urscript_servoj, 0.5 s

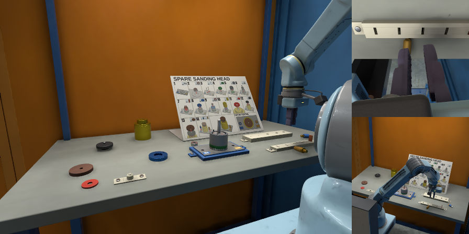R joints 71 37 43 108 -49 55 -39, 426 -314 92, 0 0 -100, 23 -97 0, 15. Torso joints 521. Camera -29 265 229, 93 -31 -18, -32 -95 -1
servoj([1.2397, 0.6511, 0.7475, 1.8907, -0.8478, 0.9671, -0.6727])
rq_move(202)
set_torso([0.521])

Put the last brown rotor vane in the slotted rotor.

servoj([1.2943, 0.7687, 0.6586, 1.7263, -0.8712, 0.9954, -0.6580])
